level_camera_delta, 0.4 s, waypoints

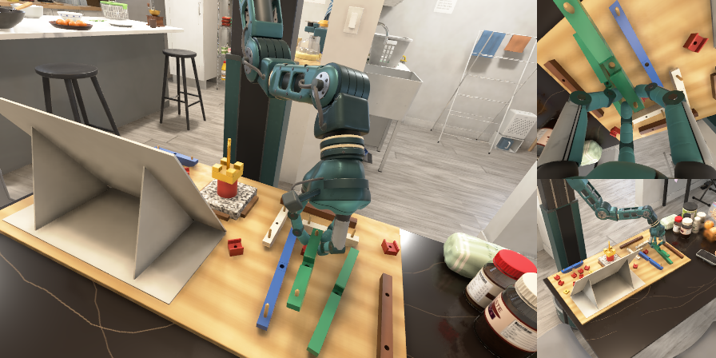R 125 316 318, 1 100 0, -14 0 99, 17, tips 0 -14 150, 19 11 152, -13 7 149. Base. Camera 444, 6 54 84, 99 -12 0

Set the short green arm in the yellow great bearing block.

R500491500500500500485t500506497i484491491m509495495
